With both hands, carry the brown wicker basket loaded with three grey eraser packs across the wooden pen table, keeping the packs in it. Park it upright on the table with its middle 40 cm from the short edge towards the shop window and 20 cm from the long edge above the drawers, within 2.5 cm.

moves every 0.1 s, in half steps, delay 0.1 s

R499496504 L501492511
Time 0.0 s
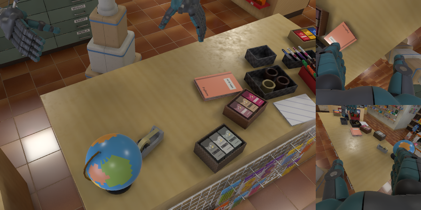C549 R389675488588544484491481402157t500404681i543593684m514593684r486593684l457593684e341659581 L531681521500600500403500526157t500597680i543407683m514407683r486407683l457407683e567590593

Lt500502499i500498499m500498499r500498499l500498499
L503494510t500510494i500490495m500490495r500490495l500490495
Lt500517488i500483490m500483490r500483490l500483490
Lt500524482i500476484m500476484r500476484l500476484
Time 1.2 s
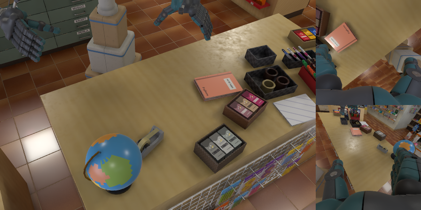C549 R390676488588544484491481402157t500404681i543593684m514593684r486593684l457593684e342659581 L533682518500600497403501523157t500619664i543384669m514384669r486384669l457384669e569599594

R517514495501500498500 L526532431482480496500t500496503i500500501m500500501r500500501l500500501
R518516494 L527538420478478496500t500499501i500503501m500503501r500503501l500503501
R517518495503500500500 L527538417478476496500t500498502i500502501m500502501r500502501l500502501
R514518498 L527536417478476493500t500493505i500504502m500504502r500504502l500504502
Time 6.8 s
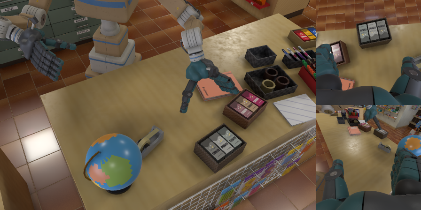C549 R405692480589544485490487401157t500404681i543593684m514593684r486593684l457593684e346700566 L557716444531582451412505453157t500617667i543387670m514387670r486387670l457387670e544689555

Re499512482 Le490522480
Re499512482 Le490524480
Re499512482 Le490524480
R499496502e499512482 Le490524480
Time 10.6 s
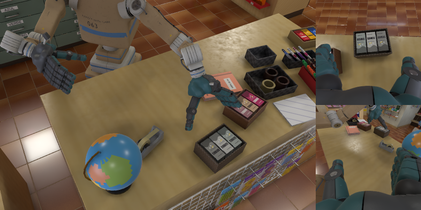C549 R418708473590542487490492401157t500404681i543593684m514593684r486593684l457593684e351728550 L561726425538576447418501443157t500617667i543387670m514387670r486387670l457387670e533715534

R518518496 L503506477
R503504502
L501494506
hold
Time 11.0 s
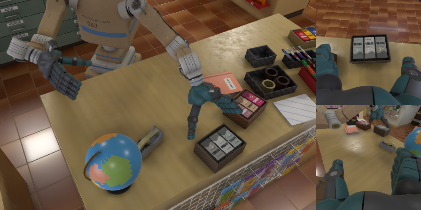C549 R421711472590542487489493401157t500404681i543593684m514593684r486593684l457593684e353729550 L562727422541573446419501441157t500617667i543387670m514387670r486387670l457387670e530716532

hold
hold
R496494505
R498492506
hold
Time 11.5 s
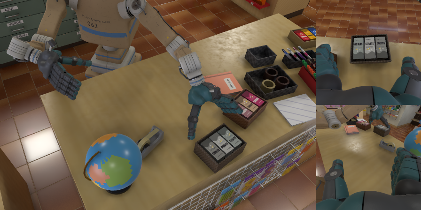C549 R420711472590542487489493401157t500404681i543593684m514593684r486593684l457593684e352729550 L562727422541573446419501441157t500617667i543387670m514387670r486387670l457387670e530716532

R499496504
hold
hold
L507520491
L517546478
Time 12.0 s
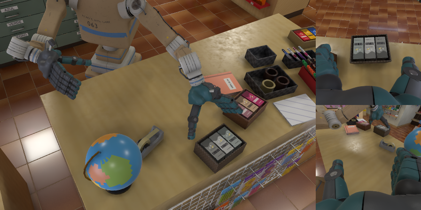C549 R420710473590542487489493401157t500404681i543593684m514593684r486593684l457593684e352729550 L563728421541573446419501441157t500617667i543387670m514387670r486387670l457387670e529716532

L521560470
L521556473
L515542481
L509524492
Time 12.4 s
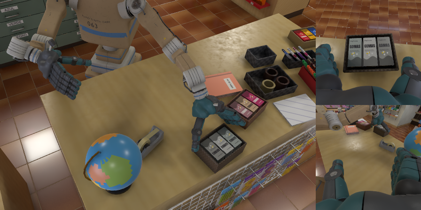C549 R420711472590542487489493401157t500404681i543593684m514593684r486593684l457593684e352729550 L567741414540574446419501441157t500617667i543387670m514387670r486387670l457387670e525716529

hold
L499498504
L498496506
hold
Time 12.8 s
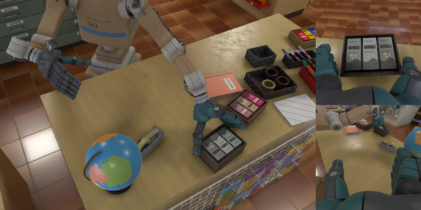C549 R420710473590542487489493401157t500404681i543593684m514593684r486593684l457593684e352729550 L568743413541573446419501441157t500617667i543387670m514387670r486387670l457387670e524716528

Lt500496503i500503502m500503502r500503502l500503502
Lt500491507i500509506m500509506r500509506l500509506
Lt500487509i500512509m500512509r500512509l500512509
Lt500494504i500512508m500512508r500512508l500512508
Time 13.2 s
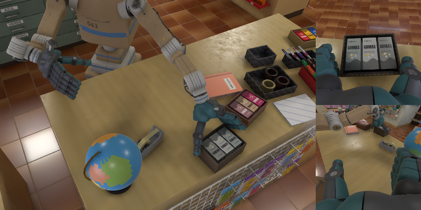C549 R420710472590542487489493401157t500404681i543593684m514593684r486593684l457593684e352729550 L568743413540573445419501441157t500612670i543393675m514393675r486393675l457393675e524716528

Lt500502498i500511507m500511507r500511507l500511507
Li500512506m500512506r500499500l500512506
Li500511504m500511504l500511504
L496498505499500502500t500497502i500498499m500498499r500497499l500497499
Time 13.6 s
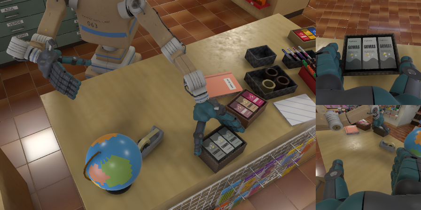C549 R420710473590542487489493401157t500404681i543593684m514593684r486593684l457593684e352729550 L568742414541573446420501440157t500614669i543403681m514403681r486403681l457403681e524716528

Lt500492505i500498499m500498499r500496498l500496498
Lt500487508i500499500m500499500r500497499l500499500
Li500502501m500502501r500501500l500502501
Lt500492505r500503501
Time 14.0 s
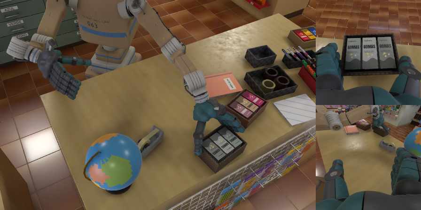C549 R420710472590542487489493401157t500404681i543593684m514593684r486593684l457593684e352729550 L568742413540574445419500441157t500609672i543400680m514400680r486400680l457400680e524716528

Ll500504501
hold
Li500503501m500503501
Ll500503501
L498500509
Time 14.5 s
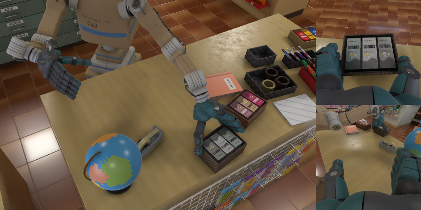C549 R420710472590542487489493401157t500404681i543593684m514593684r486593684l457593684e352729550 L568742413540574445419500441157t500608672i543402680m514402680r486401680l457402680e524716529

L490498523
L479498540500502497500
L468498561500504497500
L458498576501506498500t500497502i500501501m500501501r500501501l500502501
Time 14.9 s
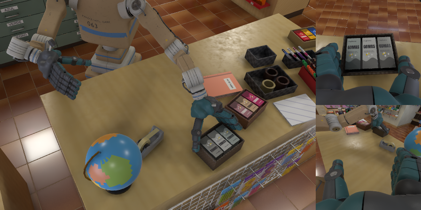C549 R420711472590542487489493401157t500404681i543593684m514593684r486593684l457593684e352729550 L564742420540573444419499442157t500608673i543402680m514402680r486402680l457402680e532723536

L452500584503506500500t500501500i500499500m500499500r500500501l500501501
L451500586503508500500
L453500585503508500500
L453500585503508500500t500497502i500502501m500502501r500502501
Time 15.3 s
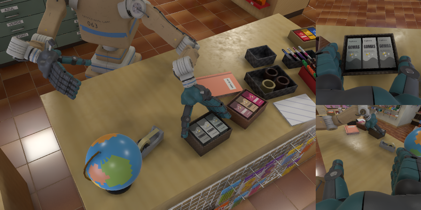C549 R420710473590542487489493401157t500404681i543593684m514593684r486593684l457593684e352729550 L554742437538572442416500445157t500610672i543401680m514401680r486401680l457401680e547726551

L462500572504506501500t500495502i500503501m500503501l500503501
L471500553504506501500
L484500530t500496502
L493500515
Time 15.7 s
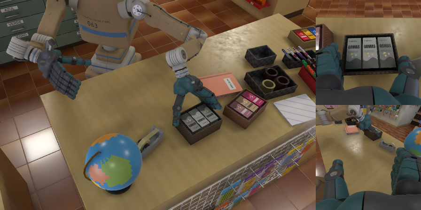C549 R420710473590542487489493401157t500404681i543593684m514593684r486593684l457593684e352729550 L547742448535572441414500448157t500609672i543402681m514402681r486402681l457402681e555720560

hold
hold
L499498507t500497502i500501501m500501501l500501501
Lt500499501
